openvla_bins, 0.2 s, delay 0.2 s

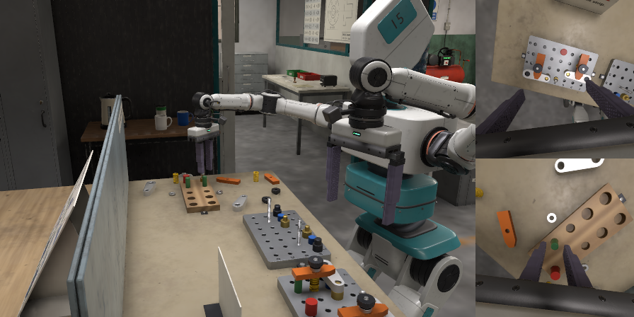R -125 38 1645, 1 96 29, -60 24 -76, 36. L 242 94 860, 0 95 30, -59 -24 77, 128. Base. Camera 1476, 0 -95 -30

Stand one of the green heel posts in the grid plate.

128 128 128 128 128 128 72 128 128 128 128 128 128 255 128 128 128
